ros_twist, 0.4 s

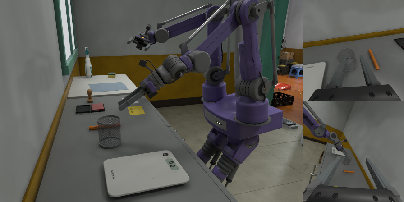R 445 -76 1179, 39 91 -12, 87 -32 37, 80. L 580 266 987, 83 -7 -56, -9 -100 0, 40. Camera 680 1048 1246, -25 -92 -30, -96 26 0

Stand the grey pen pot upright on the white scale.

right_twist: {linear: {x: 0.000, y: 0.000, z: 0.000}, angular: {x: 0.00, y: 0.00, z: 0.00}}
right_gripper: {position: 0.080}
left_twist: {linear: {x: 0.079, y: -0.006, z: -0.070}, angular: {x: 0.00, y: 0.00, z: 0.00}}
left_gripper: {position: 0.040}
